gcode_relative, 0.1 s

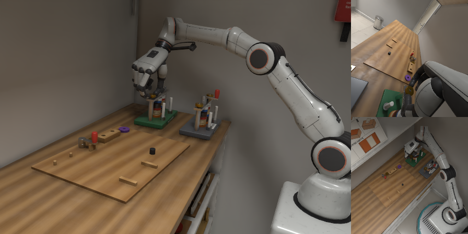R 719 -53 975, 1 -2 -100, 16 99 -2, 13, tips 24 41 154, 25 89 157, 9 62 105, -14 57 93, -30 55 84. Base. Camera 168 930 1276, 39 -87 -31, -90 -43 9

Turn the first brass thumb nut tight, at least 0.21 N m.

G91 G1 X0.0 Y0.0 Z0.0 A0.0 B-0.2 C-4.6 S0.0
M100 (thumb) -0.1 1.4 -0.6
M100 (index) 0.0 -1.1 -0.5
M100 (middle) 0.0 0.0 -1.0
